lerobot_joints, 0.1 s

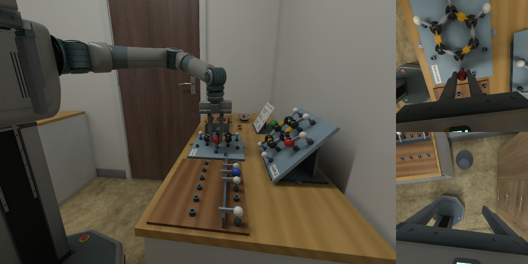R joints 122 41 -104 127 -67 82 -99, 453 -172 288, 0 0 -100, 0 -100 0, 128. L joints 95 64 -110 100 88 -74 141, 579 449 65, 2 1 -100, 97 25 2, 29. Torso joints 658. Base. Camera 834 -285 337, -40 87 -29, 91 42 -2
{"right_j1.pos": 121.9, "right_j2.pos": 41.4, "right_j3.pos": -104.1, "right_j4.pos": 126.7, "right_j5.pos": -66.5, "right_j6.pos": 82.5, "right_j7.pos": -99.2, "right_grip.pos": 100, "left_j1.pos": 95.2, "left_j2.pos": 63.8, "left_j3.pos": -109.5, "left_j4.pos": 100.1, "left_j5.pos": 88.3, "left_j6.pos": -74.1, "left_j7.pos": 140.5, "left_grip.pos": 23, "t1.pos": 658.1, "forward.pos": 0.0, "left.pos": 0.0, "turn_left.pos": 0.0}

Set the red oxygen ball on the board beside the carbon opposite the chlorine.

{"right_j1.pos": 121.9, "right_j2.pos": 41.4, "right_j3.pos": -104.1, "right_j4.pos": 126.7, "right_j5.pos": -66.5, "right_j6.pos": 82.5, "right_j7.pos": -99.2, "right_grip.pos": 100, "left_j1.pos": 95.1, "left_j2.pos": 63.0, "left_j3.pos": -110.0, "left_j4.pos": 100.6, "left_j5.pos": 86.7, "left_j6.pos": -74.8, "left_j7.pos": 142.6, "left_grip.pos": 20, "t1.pos": 658.1, "forward.pos": 0.1, "left.pos": 0.0, "turn_left.pos": 0.0}
